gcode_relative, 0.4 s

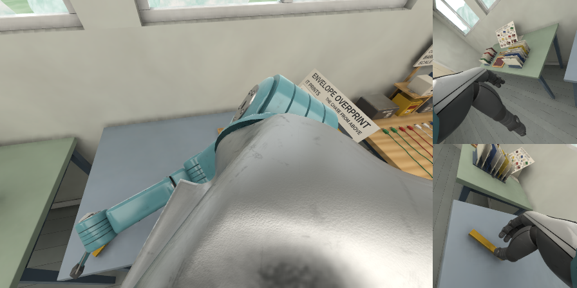R 439 -77 65, 0 0 -100, 99 -17 0, 24, tips 15 27 125, 24 66 126, 6 66 125. L 407 310 380, 0 0 -100, -100 0 0, 96, tips 15 12 123, 21 -106 124, 4 -106 125. Base. Head -70 51. Camera 49 -71 686, 22 -60 -77, -94 -34 0

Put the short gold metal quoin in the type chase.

T1 G91 G1 X1.2 Y2.4 Z-0.9 A0.1 B0.2 C0.3 S24.1
